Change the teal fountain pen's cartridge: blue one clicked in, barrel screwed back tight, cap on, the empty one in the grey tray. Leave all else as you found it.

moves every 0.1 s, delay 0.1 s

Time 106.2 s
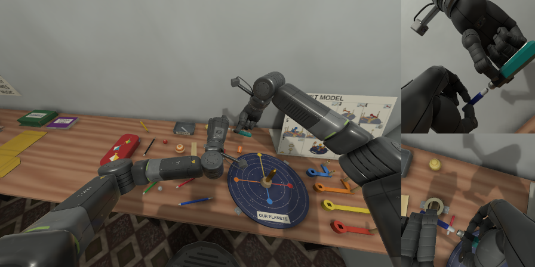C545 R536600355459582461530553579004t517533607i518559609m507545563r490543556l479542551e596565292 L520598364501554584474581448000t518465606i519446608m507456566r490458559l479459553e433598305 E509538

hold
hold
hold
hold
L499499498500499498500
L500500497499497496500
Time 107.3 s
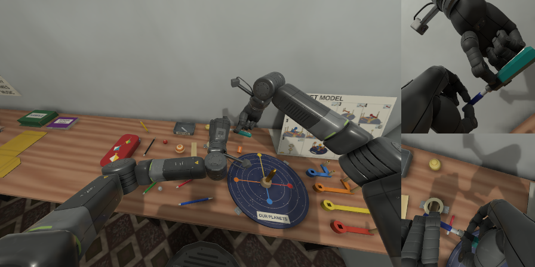C545 R537600355459582461530553579004t518533607i518559609m507545563r490543556l479542551e596565292 L522598363501555583478581446000t518465606i519446608m507456566r490458559l479459553e436599305 E509538

L501499498
hold
hold
hold
hold
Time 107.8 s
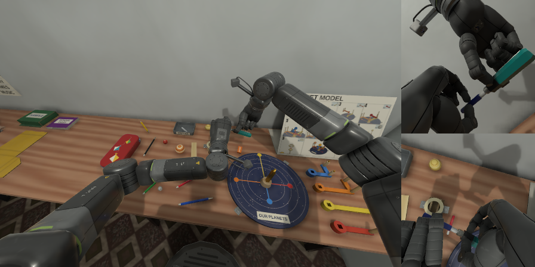C545 R536600355459582461530553579004t518533607i518559609m507545563r490543556l479542551e596565292 L522598363501555583478581446000t518465606i519446608m507456566r490458559l479459553e437600305 E509538

hold
hold
hold
hold
hold
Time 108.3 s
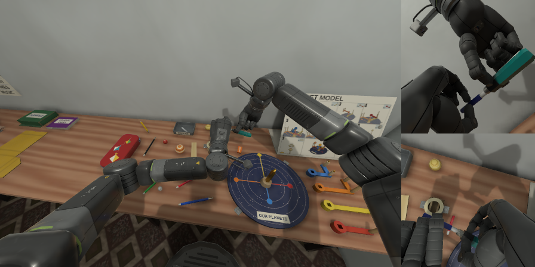C545 R536600355459582461530553579004t518533607i518559609m507545563r490543556l479542551e596565292 L522598363501555583478581446000t518465606i519446608m507456566r490458559l479459553e437600305 E509538

hold
hold
hold
hold
hold
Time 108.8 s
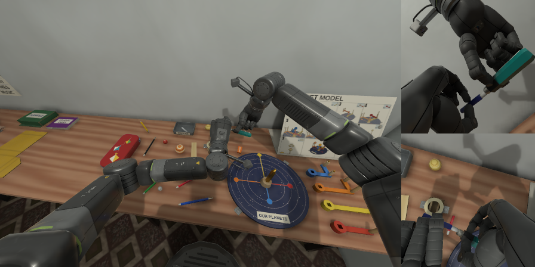C545 R536600355459582461530553579004t519533607i518559609m507545563r490543556l479542551e596565292 L522598363501555583478581446000t518465606i519446608m507456566r490458559l479459553e437600305 E509538

hold
L502499498500500499500
L504499498499501498500
L505500497
L504499497500501498500t500498500i500502499l500500501
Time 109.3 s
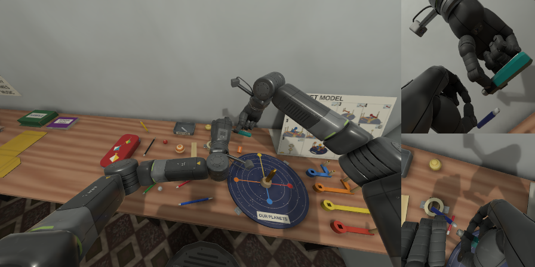C545 R536600355459582461530553579004t519533607i518559609m507545563r490543556l479542551e596565292 L524599362503556583479581446000t518462605i519448607m507456566r490458559l479459553e438600304 E509538

L504500497500501498500t499500502i500501501m499501508r500502507l500502507
L504499498499502498500t499497502
Rt501524483i505476482 Lt500496501
Lt500495500
L500499499t501498498i501503498l500500499
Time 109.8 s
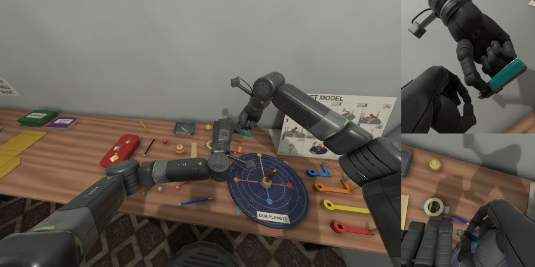C545 R536600355459582461530553579004t518533607i518559609m507545563r490543556l479542551e596565292 L526599362506557582480581445000t517460607i519448608m506457573r490460566l478461560e439601304 E509538

Li501504498m500500498r500500498l501500498
Lt501498498m500500497r500500497l501500497
L499499499t500498499m500500497
R506497497502500498500 L498499500499500500500t500498499i500502499
R523494493507499495500 L494498501496499502500t500502500i499496500m500500501r499500500
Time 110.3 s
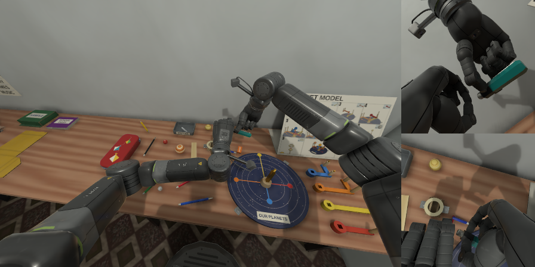C545 R537600355459582461530553580004t518533607i519559609m507545563r490543556l479542551e596565292 L526599362506557582480581445000t518460606i520449608m506457571r490460563l479461557e439601304 E509538

R539491490511497491500 L489498501493498504500t500508501i499490500m500500502r500500502l500500502
R547490488513497490500 L486499502488498506500t500510501i498487500
R546490488513497490500 L488504502484498507500m500500502r500500502
R545491488512497490500 L496511502482497507500t500504500m500500502l500500501
R544491488512497489500e530494470 L504517501482497508500r500500501e518493506
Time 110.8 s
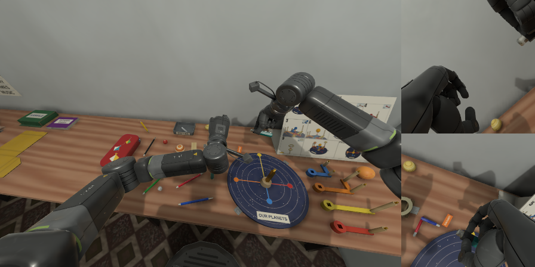C545 R558597351474594478533530589004t518533607i519559609m507545563r490543556l479542551e611563282 L520601363498572569475567430008t517470607i518436608m506457573r490460565l479461559e437598306 E509538

R545491488512497489500e529493468 L510520500482497508500t500501499
R545491488513497490500 L512521500482497508500
R545492488512497490500 L513523500482497508500
R538493489510497491500 L512523501482497508500
R521494494506498495500 L512523500482497508500
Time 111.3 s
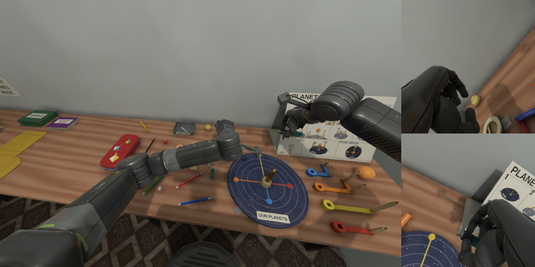C545 R582593346492600498531504595004t518533607i519559609m507545563r490543556l479542551e625561265 L525613362483589543472537411010t518471606i517435608m506457574r490460566l479461559e448596308 E509538

R505497498 L512523501482497508500
L512523501483497508500e532489500
L511521501485497507500e528485502
L508515500488498505500e522486502
L505509499493499503500e514490501
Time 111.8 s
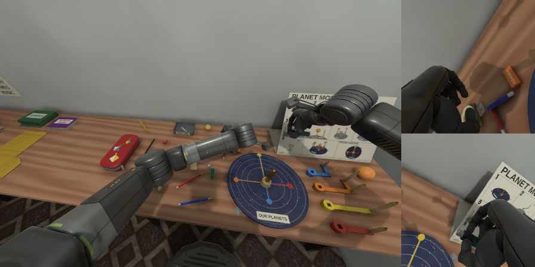C545 R585593346495600501530500595004t518533607i519559609m507545563r490543556l479542551e628561260 L531625362469594513474505403010t518471606i517435608m506457574r490460566l479461559e463592308 E509538

L501503499497499501500
hold
hold
R499499499
hold
L499502500500501498500
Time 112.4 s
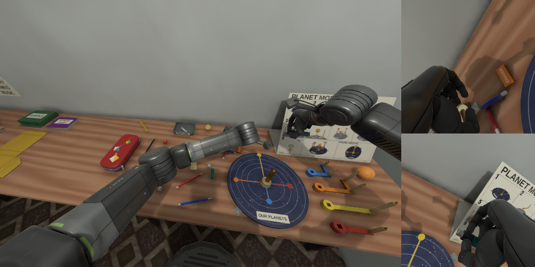C545 R585593346495600501530500595004t518533607i519559609m507545563r490543556l479542551e628561260 L532627362467594508475500403010t518471606i517435608m506457574r490460566l479461559e467589308 E509538

L499506500499501495500e493501502
L499512500498501492500e488502503
L500516500497502489500e485507501
L500519500497502490500e487511497
L499517500498501493500
